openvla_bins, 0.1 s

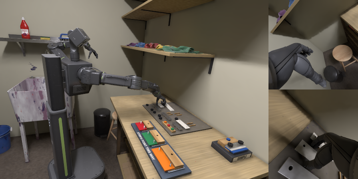R 243 142 1331, -4 95 32, 94 -7 33, 49, tips 13 9 104, 20 70 105, 5 70 105, -8 34 56, -18 33 50. L -461 -355 1600, -6 95 31, -79 15 -60, 81, tips 13 10 103, 18 -89 104, 3 -90 105, -11 -90 102, -24 -88 86. Base. Camera 559, 6 -95 -31

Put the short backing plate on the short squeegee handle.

128 128 128 128 128 128 124 128 130 128 128 126 128 128 126 128 128 128 128 128 128 128 128 128 128 128 128 128 255 128 128 128 128 128 128 128 128 128 128 128 128 128 128 128 128 128 128
